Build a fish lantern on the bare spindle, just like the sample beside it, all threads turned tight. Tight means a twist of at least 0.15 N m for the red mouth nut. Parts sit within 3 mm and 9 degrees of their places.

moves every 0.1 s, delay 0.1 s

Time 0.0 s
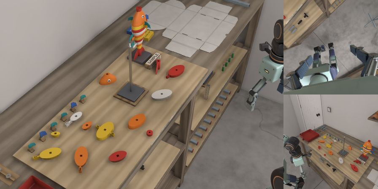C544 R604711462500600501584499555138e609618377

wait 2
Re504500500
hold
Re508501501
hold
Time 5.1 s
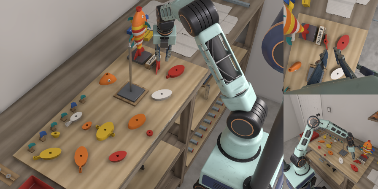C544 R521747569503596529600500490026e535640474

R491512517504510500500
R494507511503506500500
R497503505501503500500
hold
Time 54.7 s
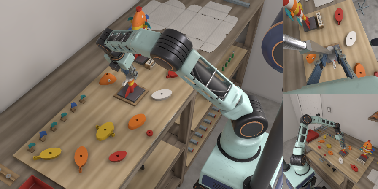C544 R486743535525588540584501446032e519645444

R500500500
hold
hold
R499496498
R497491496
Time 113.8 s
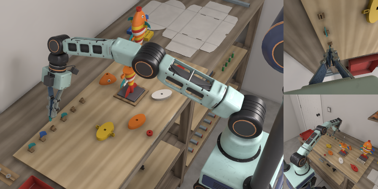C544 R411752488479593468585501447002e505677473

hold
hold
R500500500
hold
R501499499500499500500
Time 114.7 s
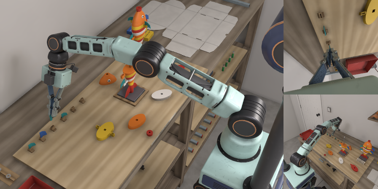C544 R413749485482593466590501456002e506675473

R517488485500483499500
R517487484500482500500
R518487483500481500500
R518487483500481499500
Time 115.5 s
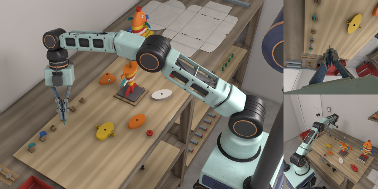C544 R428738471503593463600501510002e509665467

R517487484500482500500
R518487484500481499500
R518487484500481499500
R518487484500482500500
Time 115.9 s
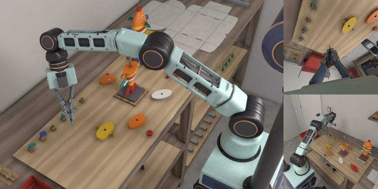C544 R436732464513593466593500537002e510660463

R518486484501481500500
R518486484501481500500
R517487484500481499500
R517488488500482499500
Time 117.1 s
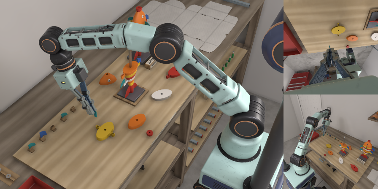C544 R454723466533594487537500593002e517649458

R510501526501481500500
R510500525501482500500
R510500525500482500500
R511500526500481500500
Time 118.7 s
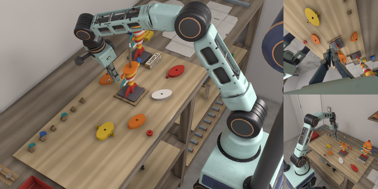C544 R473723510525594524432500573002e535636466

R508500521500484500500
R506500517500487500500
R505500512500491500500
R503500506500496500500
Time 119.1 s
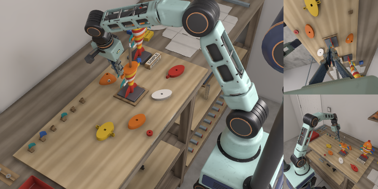C544 R476724519519594529417500555002e541633468

R501500502
hold
R500500500500500500500
hold
hold
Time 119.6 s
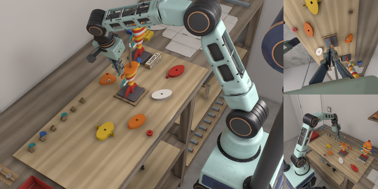C544 R477724519519594529416500554002e542633468

R500502500
R500504500
R500505500501500501500
R500506500
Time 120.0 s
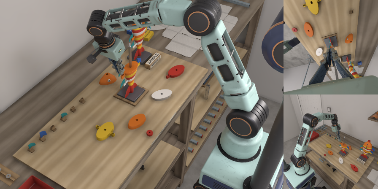C544 R477725519519594529416500554002e542633468

R500508500
R501509500
R500507501
R500505501
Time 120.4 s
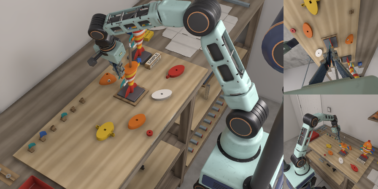C544 R477728519518594530416499554002e541633468

R500504500
R500502500500500500514
hold
R500500500
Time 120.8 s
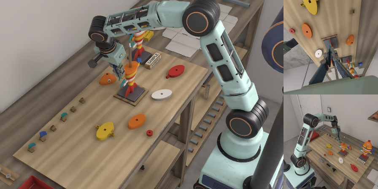C544 R477729519518594530416499554004e541633468

hold
hold
hold
R500496500
R501492500
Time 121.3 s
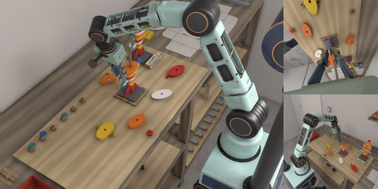C544 R477729519518594530416499554020e541633468

R505487498499501500500
R511484497499503501540
R521485494498506502540
R531488490496508502540
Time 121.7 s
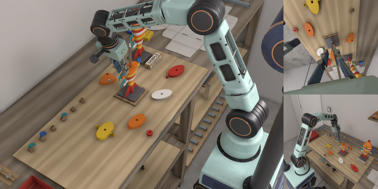C544 R482723518518595527419498558026e546630466

R540493489495510503540
R544500489495511504536
R540508494495512504500
R535516500494512504500
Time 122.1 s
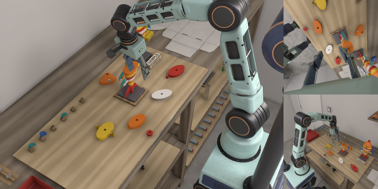C544 R499722513515597518429498570074e560623460

R528527509494512504500
R523535515495512504500
R520540519496512504500
R518541521496512505500
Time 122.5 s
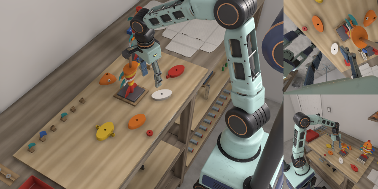C544 R510737519511599508443499582074e561624464

R518541521496512506500
R518541521497512506500
R516536519498511505500
R513530516498509504500
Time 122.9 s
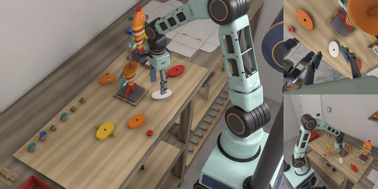C544 R518754528504600502458500591074e559628475

R510522512499506503500
R506514507500504503500
R503507503
hold
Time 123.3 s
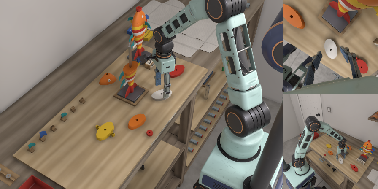C544 R521761531500600501464499593074e560630480

hold
hold
hold
R500503500
R500506500
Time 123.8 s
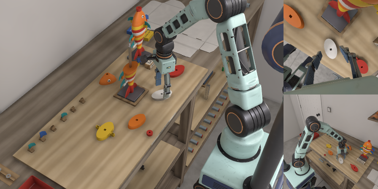C544 R521761531500600501464499593074e559631480

R500510500
R500511500
R500512499
R500510500500501500500
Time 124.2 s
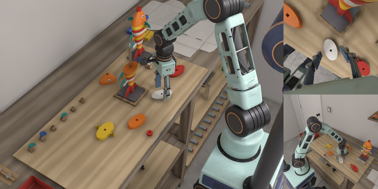C544 R521765531500600501464499593074e558632482

R500508500
R500504500
hold
R500500500
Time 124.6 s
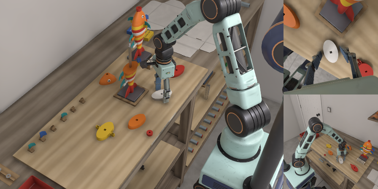C544 R521768531500600501465499594074e557633483

R500500500500500500472
hold
hold
hold
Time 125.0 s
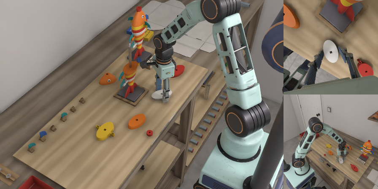C544 R521768531500600501465499594051e557633483

hold
hold
R500498500
R500494500
R499486500500499500500
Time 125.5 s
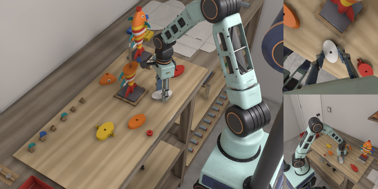C544 R521768531500600501465499594051e557633483

R498476500500498500500
R495466501500496500500
R492457501500493500500
R489451501499491500500
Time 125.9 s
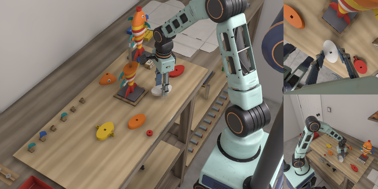C544 R519756531500600501461499592051e561628476

R487448501499489499500
R486449501500488499500
R486448502500488500500
R486447502500488500500
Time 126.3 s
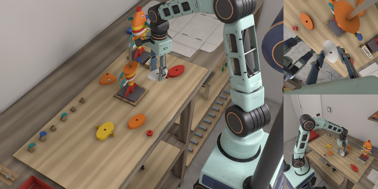C544 R514733532500600501446499584051e565625469

R486447502500488500500
R485447501500488500500
R485449501499488500500
R481454502499488500500
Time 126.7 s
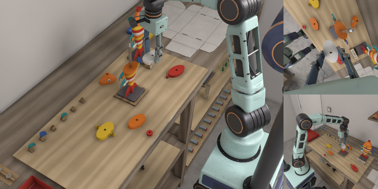C544 R508710532500600501432499573051e565624467

R475463503500488500500
R468476504500488500500
R463490504500489500500
R465499505500492500500
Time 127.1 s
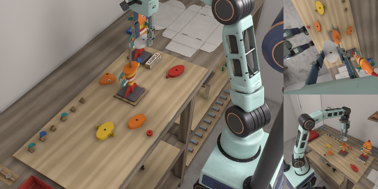C544 R497695534500600501420500560051e558628473

R474502503500494500500
R485501501
hold
R499501500
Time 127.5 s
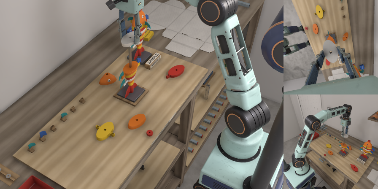C544 R487695535500600501416500554051e553631477

hold
hold
R500501500
R500502500
R500505501
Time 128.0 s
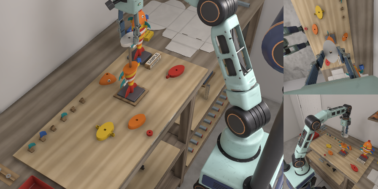C544 R487696535500600501416500554051e553631477

R500508501
R500510501
R500511500499500501500
R501513500
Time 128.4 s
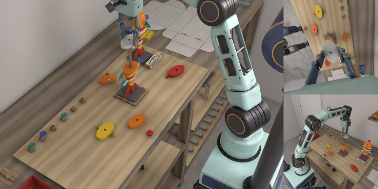C544 R487699535500600501416500554051e553631477

R501515500500500500500
R500520500
R499526500
R500533500
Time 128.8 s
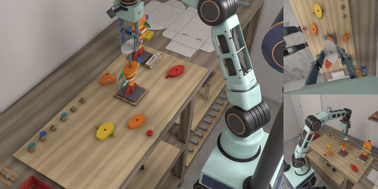C544 R487707535500600500416500554051e553632478

R500535500
R500536500
R500533500
R500525500
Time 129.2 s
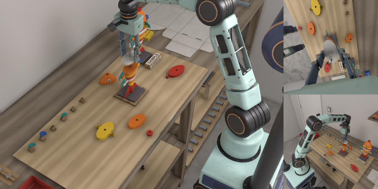C544 R487721535500600500416500554051e553633479

R500518500
R500509500
R500504500500500500517
hold
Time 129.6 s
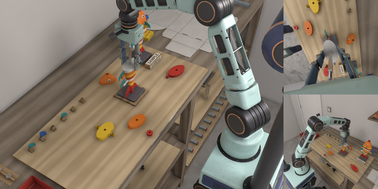C544 R487729535500600500416500554051e552634481

hold
hold
hold
hold
R502498503
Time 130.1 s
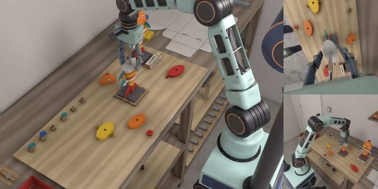C544 R487729535500600500416500554068e552634481

R504495507
R508490513
R512487517
R519486522500501500500
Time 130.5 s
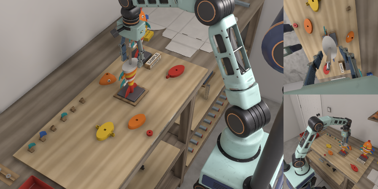C544 R490726539500600500416500554068e552634482

R525488525500502500507
R531495526500504500500
R535503524500505500500
R536515522500505500500
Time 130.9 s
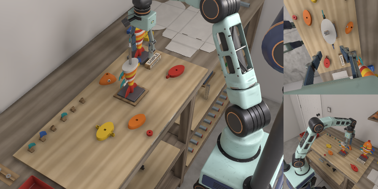C544 R503723551500600500419500558075e558634485

R535523521500505500500
R533531520500506499500
R532535519501506499500
R531537518501506500500
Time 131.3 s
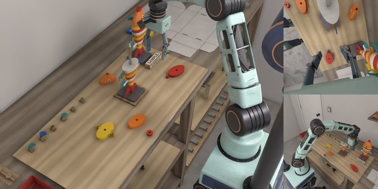C544 R518736559500600500424500565075e562635489

R532536518501506500500
R531536518500506500500
R530535519500505500500
R529533517500505500500
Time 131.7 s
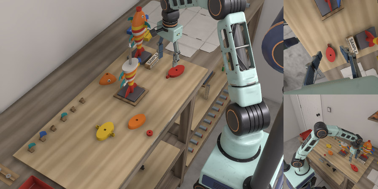C544 R532751567500600500430500571075e565640497

R525528514501504500500
R517519510501503499500
R511512506501502499500
R505505503
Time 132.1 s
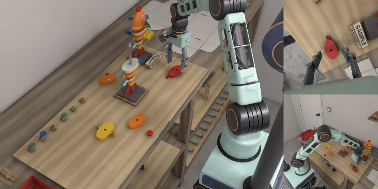C544 R540761571501600500433500574075e567644502

R502502501
R499500500500500500500
R499500500
hold
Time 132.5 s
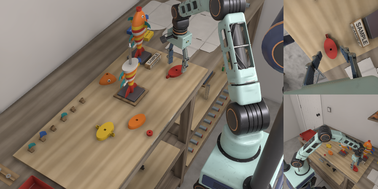C544 R540761572501600501433500575075e567644502

hold
R500503500
R500506500
R500510500
R500511500
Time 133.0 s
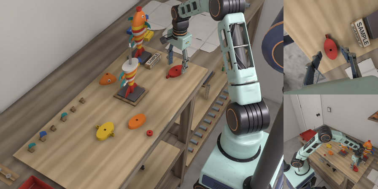C544 R540763572501600500433500575075e567645503

R500512500
R500510500
R500507500
R500504500
